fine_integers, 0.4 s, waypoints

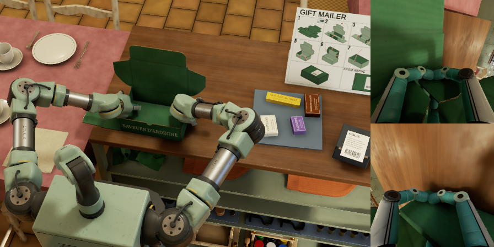R 634 -132 23, 58 4 -82, -71 52 -48, 10, tips 0 -16 131, 3 -2 131, -17 9 132. L 626 109 14, 66 -3 -75, 67 48 56, 0, tips 0 8 132, 5 0 132, -11 -3 132. Base. Camera -580 -412 1555, 60 15 -79, 21 -98 -3
63354,-13200,2291,-12615,22305,-3565,1020,0,-1636,13106,345,-212,13070,-1666,889,13187,62646,10946,1445,12754,21218,4390,14,0,814,13194,478,-27,13168,-1099,-259,13224,0,0,0

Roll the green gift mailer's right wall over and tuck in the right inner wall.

63560,-13226,-311,-12588,22073,-3948,0,0,-458,12221,-1361,-574,11565,92,-22,11864,62672,10954,213,12689,21006,4337,773,0,-643,12065,-1402,758,11277,1072,616,11278,-4,10,6
